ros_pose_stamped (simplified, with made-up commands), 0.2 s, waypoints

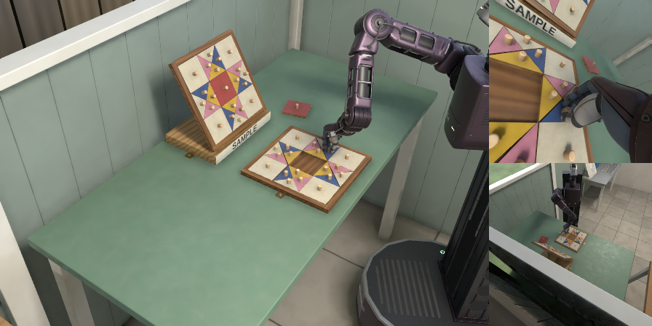R 448 -62 33, 0 0 -100, 49 -87 0, 9, tips 13 28 105, 20 49 105, 5 50 105, -9 35 49, -18 34 45. Base. Camera 613 1253 1011, 7 -78 -63, -100 -9 1
pose: {position: {x: 0.4485, y: -0.0622, z: 0.0328}, orientation: {x: 0.968, y: 0.250, z: 0.000, w: 0.001}}
gripper: {position: 0.0091}
thumb: {thumb_x: 0.0125, thumb_y: 0.0277, thumb_z: 0.1046}
index: {index_x: 0.0197, index_y: 0.0487, index_z: 0.1053}
middle: {middle_x: 0.0052, middle_y: 0.0501, middle_z: 0.1050}
ring: {ring_x: -0.0085, ring_y: 0.0353, ring_z: 0.0493}
little: {little_x: -0.0181, little_y: 0.0343, little_z: 0.0453}
base: {forward: 0.0000, left: 0.0000, turn_left: 0.000}

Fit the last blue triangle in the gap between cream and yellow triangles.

pose: {position: {x: 0.4482, y: -0.0621, z: 0.0363}, orientation: {x: 0.968, y: 0.250, z: 0.000, w: 0.001}}
gripper: {position: 0.0238}
thumb: {thumb_x: 0.0126, thumb_y: 0.0209, thumb_z: 0.1047}
index: {index_x: 0.0198, index_y: 0.0578, index_z: 0.1054}
middle: {middle_x: 0.0053, middle_y: 0.0572, middle_z: 0.1055}
ring: {ring_x: -0.0085, ring_y: 0.0333, ring_z: 0.0523}
little: {little_x: -0.0176, little_y: 0.0338, little_z: 0.0457}
base: {forward: -0.0001, left: -0.0002, turn_left: 0.000}
